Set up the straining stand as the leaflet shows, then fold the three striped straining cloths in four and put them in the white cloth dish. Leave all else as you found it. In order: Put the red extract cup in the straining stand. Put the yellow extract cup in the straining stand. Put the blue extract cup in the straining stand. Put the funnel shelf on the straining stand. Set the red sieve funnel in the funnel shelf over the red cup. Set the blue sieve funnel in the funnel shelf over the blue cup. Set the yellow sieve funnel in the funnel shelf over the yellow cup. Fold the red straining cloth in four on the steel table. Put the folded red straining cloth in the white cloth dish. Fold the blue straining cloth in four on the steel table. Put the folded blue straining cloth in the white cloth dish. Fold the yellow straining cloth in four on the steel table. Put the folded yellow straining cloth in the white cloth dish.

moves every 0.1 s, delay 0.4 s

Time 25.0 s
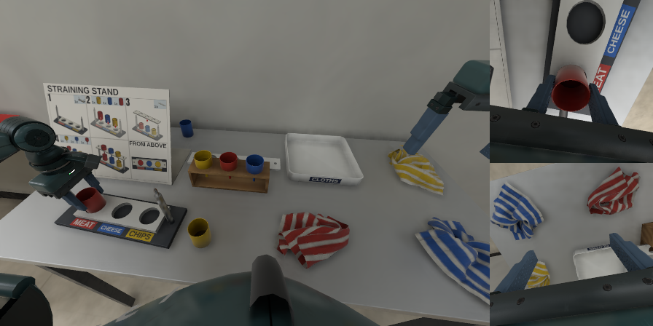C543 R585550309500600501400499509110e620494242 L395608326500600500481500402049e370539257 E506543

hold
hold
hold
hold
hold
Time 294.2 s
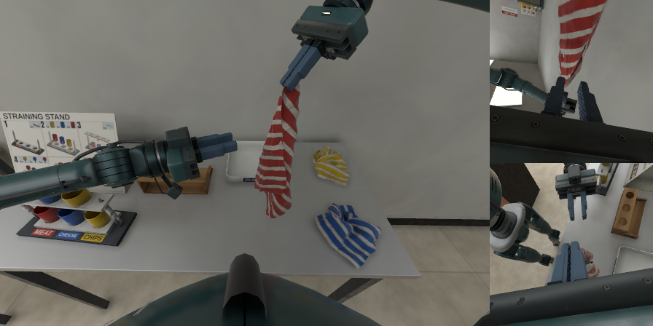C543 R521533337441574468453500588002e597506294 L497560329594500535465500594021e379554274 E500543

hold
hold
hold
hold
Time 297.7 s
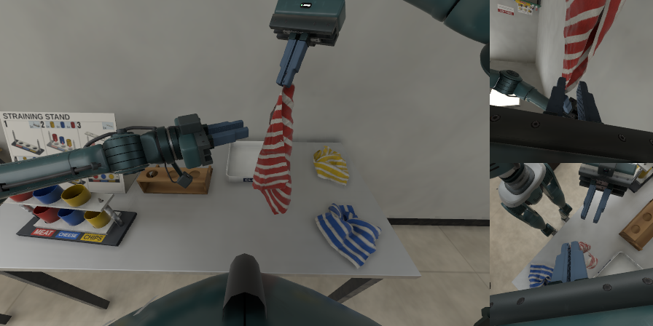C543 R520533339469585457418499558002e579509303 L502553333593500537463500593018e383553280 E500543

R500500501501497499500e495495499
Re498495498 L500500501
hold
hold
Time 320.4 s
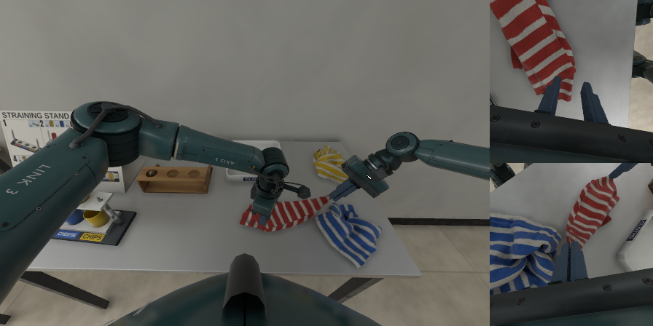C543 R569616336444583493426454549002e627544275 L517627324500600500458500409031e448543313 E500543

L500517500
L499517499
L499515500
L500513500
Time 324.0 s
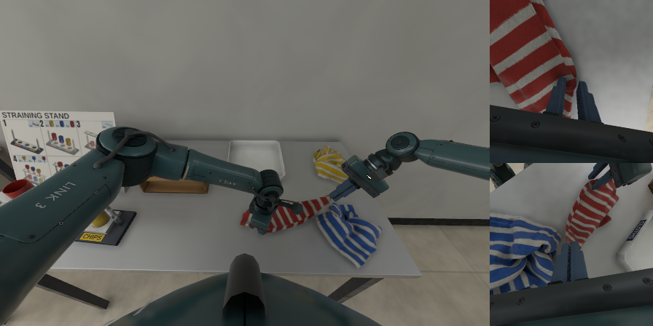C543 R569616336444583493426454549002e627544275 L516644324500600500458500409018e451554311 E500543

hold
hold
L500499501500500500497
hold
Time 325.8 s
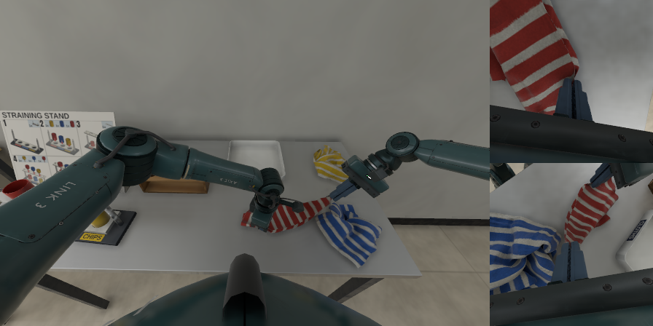C543 R569616335444583493426454549002e627544275 L517643325500600499458500409003e451554311 E500543

L499491497
L499493498
L499495498
hold
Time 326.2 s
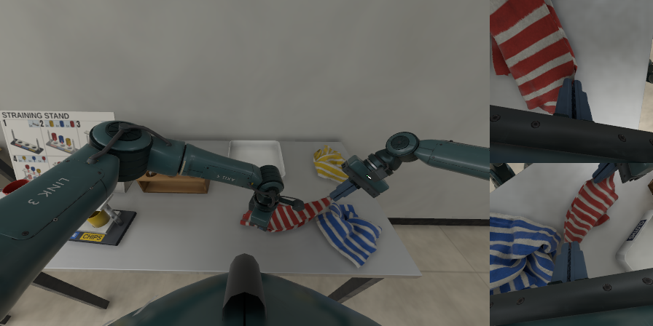C543 R569616336444583493426454549002e627544275 L516639323500600500458500409003e450551312 E500543

hold
hold
L499496500500498498500
L498492499500497496500
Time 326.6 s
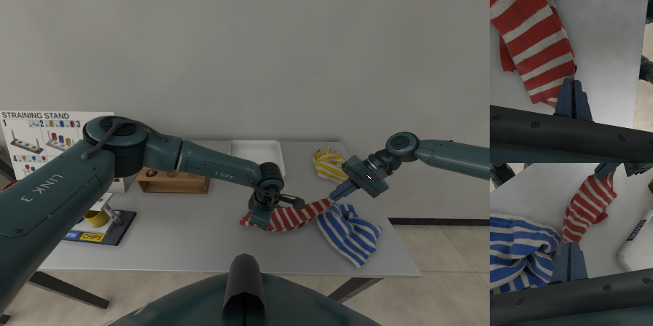C543 R569616335444583493426454549002e627544275 L516636322500600500458500409003e449549312 E500543

L496487498499495494500
L495484497499494493500
L494480497499493491500
L493477496499492490500
L492478497499491490500
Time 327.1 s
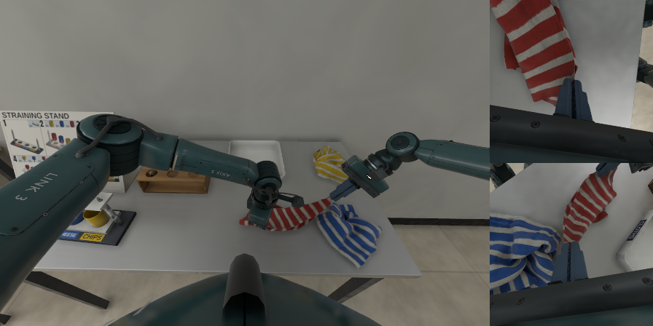C543 R568616335444583493426454549002e627544275 L515634322503600500461501408003e446548312 E500543

L494480497498492491500
L495483498498494492500
L496486498499495494500
L496490498499496496500
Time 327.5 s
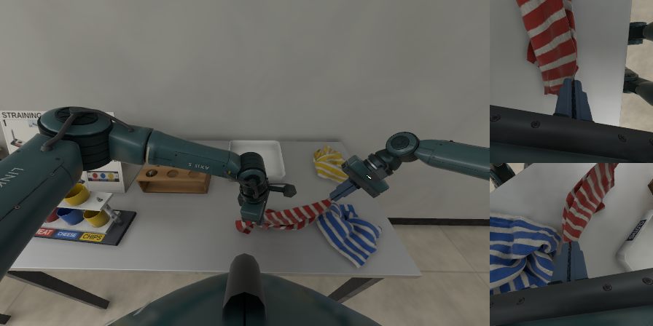C543 R568616335444582493426454549002e627544275 L512626321516599499471504404003e434545312 E500543

L498493499500498497500
L499496500500499498500
hold
hold
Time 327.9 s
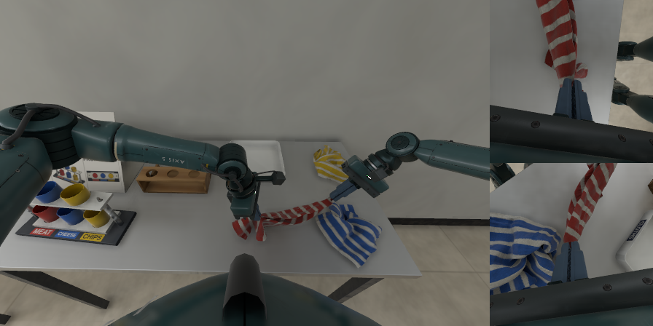C543 R569616335444583493426454549002e627544275 L510618320528596500482505402003e424543310 E500543

hold
hold
hold
hold
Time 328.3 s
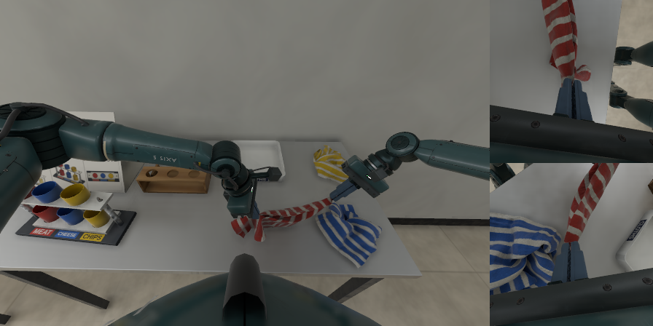C543 R569616335444583493426454549002e627544275 L510616320531595500484505401003e421542309 E500543

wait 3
R499497501 L499498501
R498495502501500500500 L498495503
R497492502 L496491505500499499500
R496489503501501499500 L494488506
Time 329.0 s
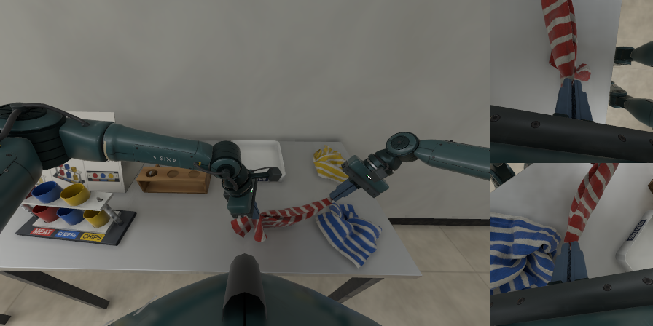C543 R569616336444583493426454549002e627544275 L509616319531595500484505401003e421542309 E500543

R494485505501502499500e499490503 L492485507499499499500
R492482506501502499500e499490502 L491482509499499498500
R491480506501502499500e499493502 L490479512500498498500
R491478507501502500500e498493502 L489477513500498498500
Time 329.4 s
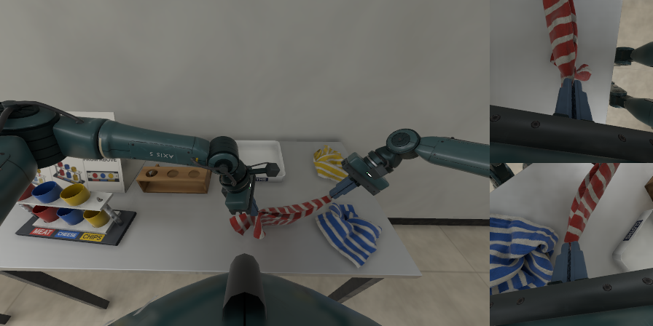C543 R568613336444583493426454549002e627543275 L508613321532595500485505401003e420541309 E500543

R490476508502503500500 L489476513499499497500
R490475508502503499500 L488476514499499497500
R490477510501502499500 L488477517500498498500
R490480512501502500500 L489480519500498499500
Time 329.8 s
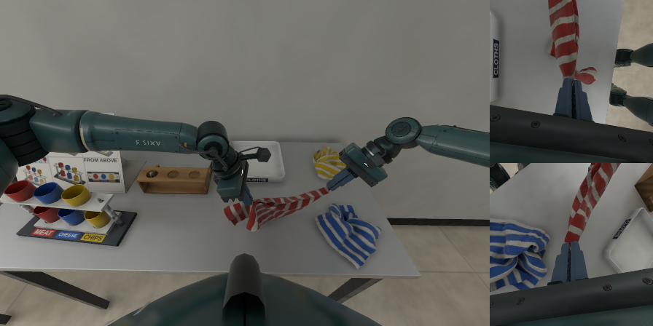C543 R564606339445584497427454550002e626541275 L504606325534594500487505401003e415539307 E500543

R491483514501502500500 L489482523499499499500
R491484515501502499500 L490484524499499498500
R491485515501502499500 L490485523
R491486514501502500500 L490486522500499499500
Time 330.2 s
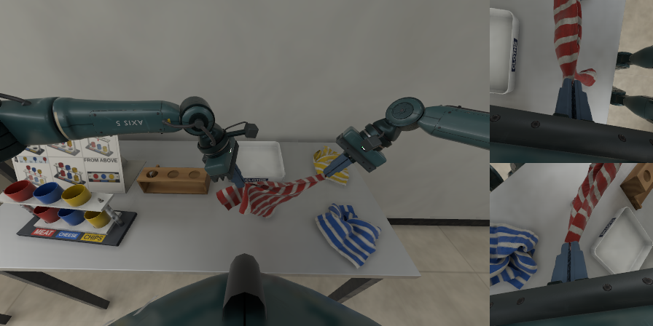C543 R560595343446584501428454552002e625537277 L499595332538593500490505401003e410536304 E500543

R493488513501501500500 L492488520500499498500
R494489511501501500500 L493490518
R494490510 L493491516500499499500
R495491509501501500500 L494491513
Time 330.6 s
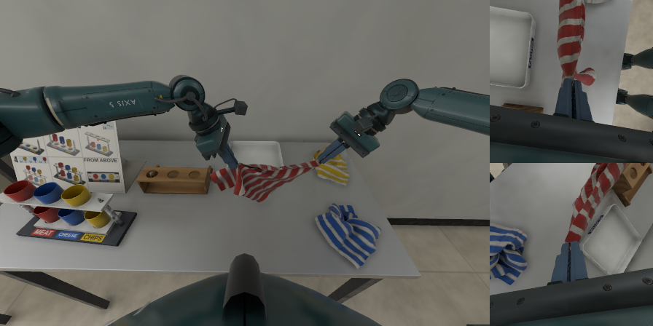C543 R556588349447585503429454554002e622534282 L494588343540592500491504400003e409534303 E500543

R496493507 L495493511
R497494506500501499500e495493504 L496494509
R497496504 L498495507500500499500
R498497503500501500500 L498497505
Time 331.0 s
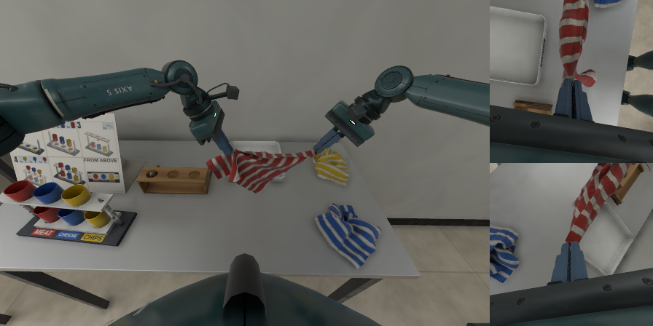C543 R553583354447585505430453554002e619533285 L491584350542591500493504400003e409534304 E500543

L499499502
hold
R500500500
hold
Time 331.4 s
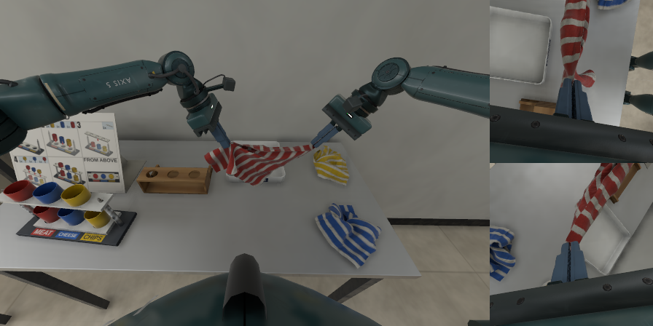C543 R551581356448585506430454555002e616530287 L489581354543591500493504400003e410533304 E500543

hold
hold
hold
hold
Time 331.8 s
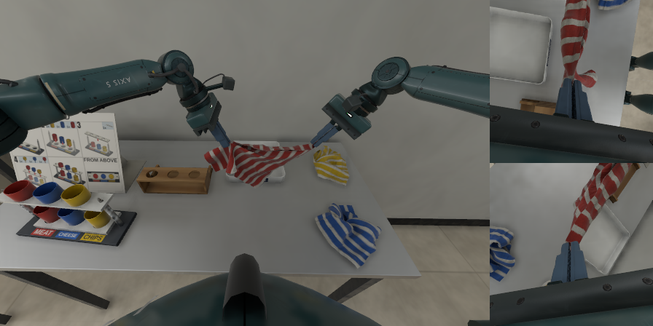C543 R551581357448585506431454555002e616530288 L489581354542591500493504400003e410533304 E500543

hold
R500503501 L500503501
R500507501 L500507502
R500511502 L500511503
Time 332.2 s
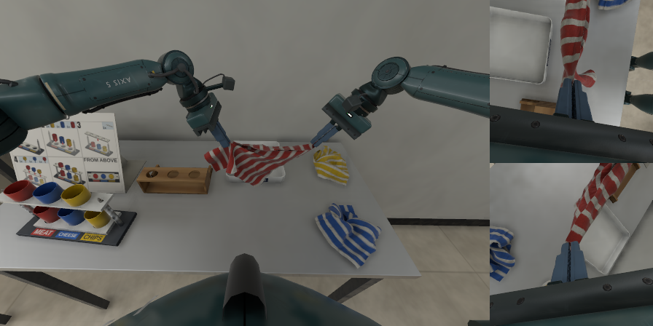C543 R551581357448585506431454555002e616530288 L489581354542591500493504400003e410533304 E500543

R500514503 L500514503
R500518502 L500518502
R500521500 L500521500
R500522495 L500523494
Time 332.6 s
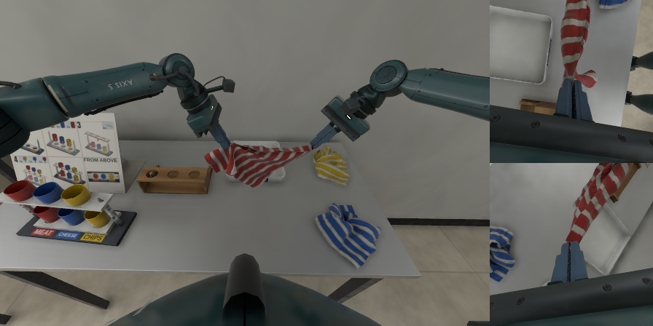C543 R551583357448585506431454555002e616531288 L489583355542591500493504400003e410534304 E500543

R500523489 L500522489
R500522486501500500500e507505493 L500522486500499500500
R500521484 L500521485501499501500
R500518482501499499500 L500519483502500501500
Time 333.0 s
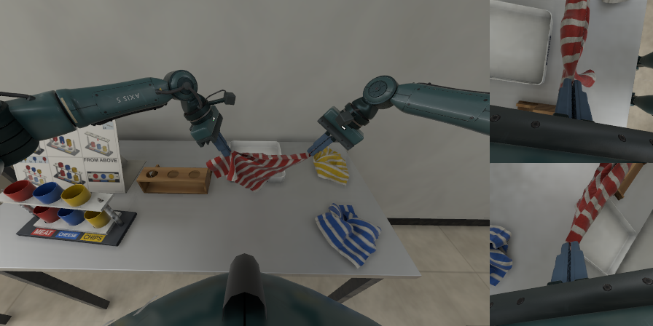C543 R551591357448585506431454555002e616534289 L489591355542591500493504400003e411538305 E500543

R501517480502499499500 L500517480502500501500
R500515480502499499500 L500515479503499501500e491498495
R500516479502499499500e505505494 L500516479503499502500e493498496
R500516480502499498500e507499490 L500515480503499502500
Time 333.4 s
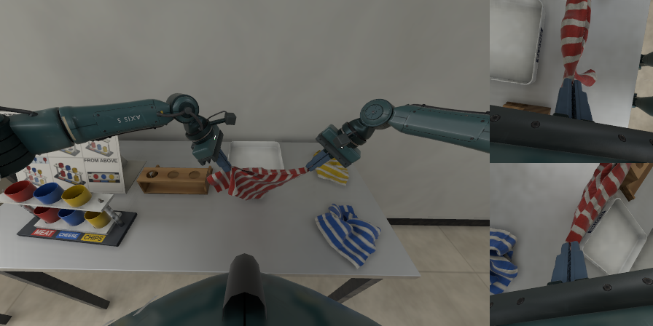C543 R551601351448585507430453555002e619538286 L489602349542591502493505400003e408542303 E500543

R500516480 L500516480503499501500
R501515480502499499500 L500516480503500501500
R500515479502499499500 L500516480502499502500
R500516479502499499500 L500516480502499502500
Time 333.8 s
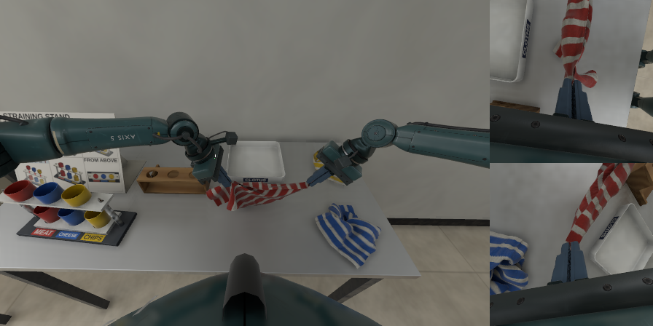C543 R551608342450586509429453552002e622540281 L489609339540592506494509401003e404542301 E500543

R501516480502499498500 L500517480503499501500
R501516480502500498500 L500516479503499501500
R500516480502500499500 L500515479503500501500
R500515480502499499500 L500514481503500501500e500506499
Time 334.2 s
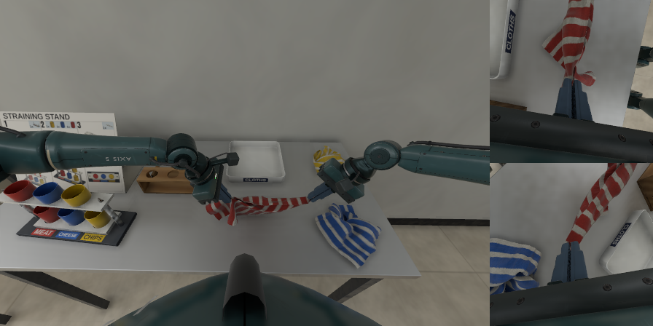C543 R551615333451587511427453550002e626540276 L489615330537592510495513401003e401544299 E500543

R500513481502499499500 L500514482503499501500
R500511484502500499500 L500512484503499501500
R500511486 L500511486502500501500
R500508489501500499500 L500508489501500501500
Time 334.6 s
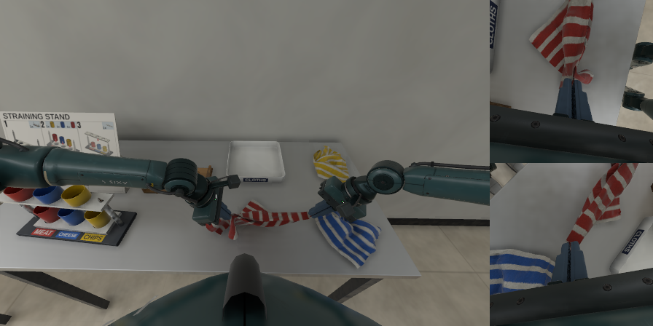C543 R552623324453587513426453548002e628542272 L489622321536592515495518402003e400548298 E500543

R500507491 L500507491501499501500
R500506493 L500506493501500500500
R500504495501500500500 L500504495501500500500
hold
